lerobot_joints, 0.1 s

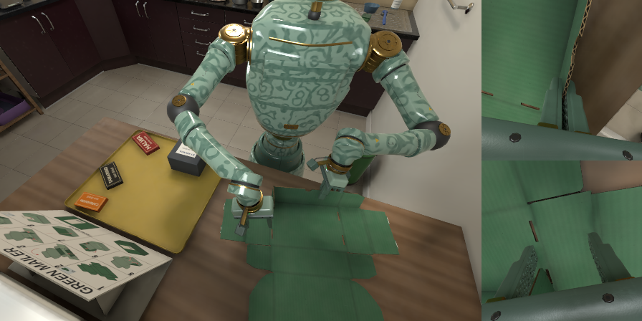R joints 85 28 -87 76 111 -86 72, 576 -119 41, 3 23 -97, 0 -97 -23, 60. L joints 71 32 -75 114 92 -108 21, 462 87 54, 20 -11 -97, -98 0 -20, 3. Torso joints 280. Base. Camera 876 -161 702, -64 -4 -77, -8 100 2
{"right_j1.pos": 84.9, "right_j2.pos": 28.1, "right_j3.pos": -87.0, "right_j4.pos": 76.5, "right_j5.pos": 110.9, "right_j6.pos": -85.6, "right_j7.pos": 72.1, "right_grip.pos": 55, "left_j1.pos": 70.8, "left_j2.pos": 32.0, "left_j3.pos": -75.4, "left_j4.pos": 113.7, "left_j5.pos": 91.9, "left_j6.pos": -108.4, "left_j7.pos": 20.6, "left_grip.pos": 3, "t1.pos": 279.5, "forward.pos": 0.0, "left.pos": 0.0, "turn_left.pos": 0.0}

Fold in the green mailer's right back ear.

{"right_j1.pos": 82.0, "right_j2.pos": 26.5, "right_j3.pos": -79.7, "right_j4.pos": 64.4, "right_j5.pos": 111.1, "right_j6.pos": -79.0, "right_j7.pos": 56.2, "right_grip.pos": 55, "left_j1.pos": 66.9, "left_j2.pos": 34.0, "left_j3.pos": -77.8, "left_j4.pos": 122.6, "left_j5.pos": 76.5, "left_j6.pos": -108.0, "left_j7.pos": 25.9, "left_grip.pos": 4, "t1.pos": 279.5, "forward.pos": 0.1, "left.pos": -0.2, "turn_left.pos": 0.0}
